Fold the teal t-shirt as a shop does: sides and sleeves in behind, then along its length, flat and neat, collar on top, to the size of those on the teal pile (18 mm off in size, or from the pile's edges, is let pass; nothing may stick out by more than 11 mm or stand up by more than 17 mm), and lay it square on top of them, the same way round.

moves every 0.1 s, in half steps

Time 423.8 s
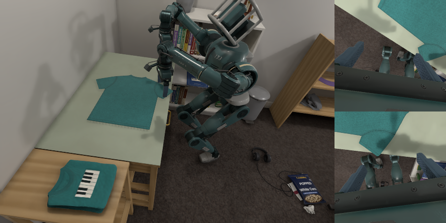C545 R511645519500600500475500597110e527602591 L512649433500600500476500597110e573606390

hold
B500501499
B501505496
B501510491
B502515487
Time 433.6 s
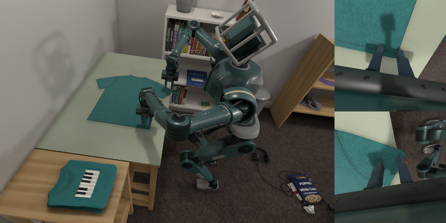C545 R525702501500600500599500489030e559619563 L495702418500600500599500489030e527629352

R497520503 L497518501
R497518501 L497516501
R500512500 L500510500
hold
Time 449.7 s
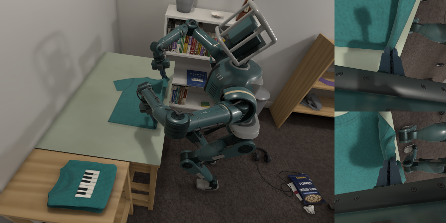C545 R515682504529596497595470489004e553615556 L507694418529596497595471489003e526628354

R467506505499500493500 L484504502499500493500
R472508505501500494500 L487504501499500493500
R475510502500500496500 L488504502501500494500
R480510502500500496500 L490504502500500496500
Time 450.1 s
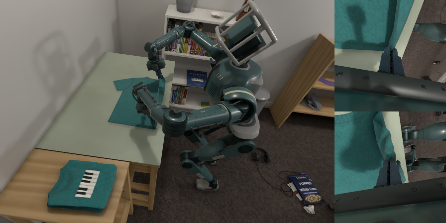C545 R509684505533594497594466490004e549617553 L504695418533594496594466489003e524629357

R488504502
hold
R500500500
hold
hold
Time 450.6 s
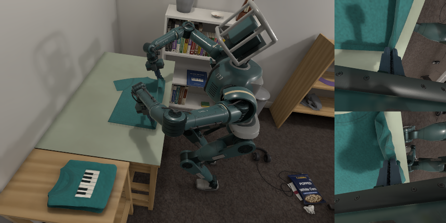C545 R508685505534594497593466490004e548617551 L503695419534594496593466490003e523629358

hold
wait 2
R493502501500500496500 L496500500501500494500
R485506504499500493500 L493500501500500489500
R481512505498500490500 L491504500497500486500
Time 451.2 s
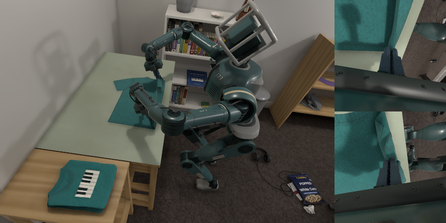C545 R506686505537593496592462490004e547618550 L502695419539592496592461489003e523630359

R477516503498500488500 L489506500498500484500
R475522502499500487500 L488510502497500481500
R475526502499500487500 L488512502497500481500
R477528503497500486500 L491514500498500480500
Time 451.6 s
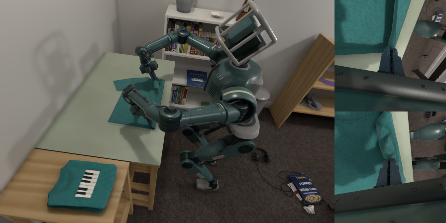C545 R501690506546589495588453490004e541623544 L500697419551586494585449490003e520634365

R479530504497500486500 L491514500498500480500
R481532503497500486500 L493514501498500480500
R484532502499500487500 L496514500497500481500
R487532501499500487500 L496516500496500483500
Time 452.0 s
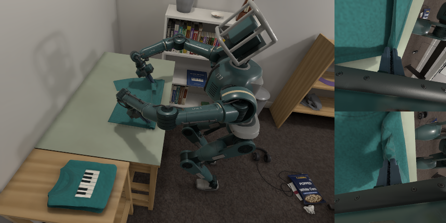C545 R497697507555583493583444491003e536631536 L498700419563577493577437491003e518639373

R491530500498500488500 L496514500498500484500
R495528502500500489500 L498512499498500484500
R497522501501500492500 L500508500498500488500
R498514499500500496500
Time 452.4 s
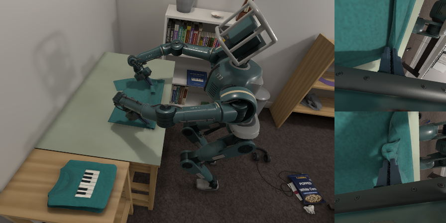C545 R496702507561579493579439491003e533638529 L498702419570571492571430492003e517643379

hold
L500500500
L500500500501500498500
hold
hold
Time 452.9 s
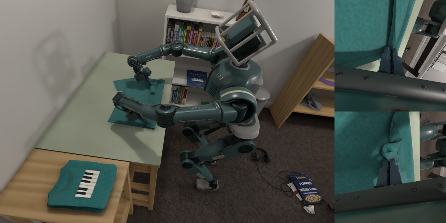C545 R496703507561579493578438491003e533639528 L498702419571570492570429492003e517644380

hold
hold
R506492501 L503498499499500502500
R511482500 L505494498
R515476500 L505490498501500503500e501482487
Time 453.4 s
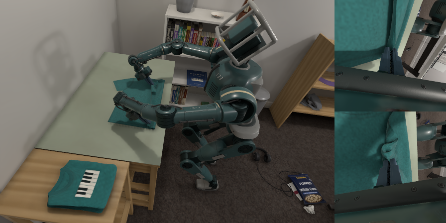C545 R498700507561579493578439491003e533637530 L499702419570571492571430492003e517643378

R516474498 L507488499500500504500e500482485
R520470498 L509486500e503482484
R523470497 L509488500500502504500e503488484
R523472497 L510488498
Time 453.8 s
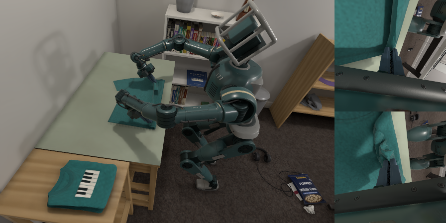C545 R502694506561579493578439491003e536632536 L500699419567574492573432491003e518639375

R525474498501498498500 L512490498501500503500
R528478497e516476522 L512492498500500504500
R529482497e515476522 L512492498
R529486497 L512494498499500502500
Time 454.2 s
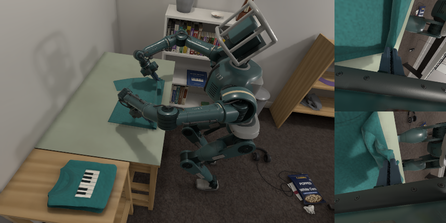C545 R508690506561579494578438491003e539627541 L503697418565575492575434491003e518638371

R529490499 L511496500501500503500
R527494499 L509498500
R525494498 L509496500
R523496497 L509498500500500500500
